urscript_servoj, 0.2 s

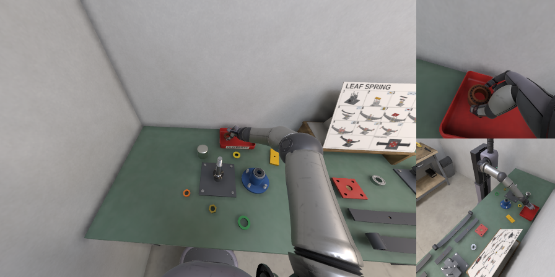R joints 100 11 22 59 73 -3 -63, 690 -75 41, 13 51 -85, 97 -24 0, 29, tips 12 11 105, 12 66 105, 5 38 52, -9 36 47. Torso joints 835. Base. Head 4 49. Camera 130 4 645, 66 5 -75, 7 -100 0
servoj([1.7420, 0.1970, 0.3826, 1.0332, 1.2804, -0.0483, -1.1066])
rq_move(164)
set_thumb([0.012, 0.011, 0.105])
set_index([0.012, 0.066, 0.105])
set_middle([0.005, 0.038, 0.052])
set_ring([-0.009, 0.036, 0.047])
set_torso([0.835])
set_base([0.000, 0.000, 0.0000])
set_head([0.0751, 0.8487])

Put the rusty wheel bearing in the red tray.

servoj([1.6556, 0.2134, 0.4505, 0.9679, 1.2572, -0.0314, -1.1513])
rq_move(212)
set_thumb([0.013, 0.023, 0.103])
set_index([0.013, 0.053, 0.103])
set_middle([0.005, 0.038, 0.053])
set_base([0.000, 0.000, 0.0002])
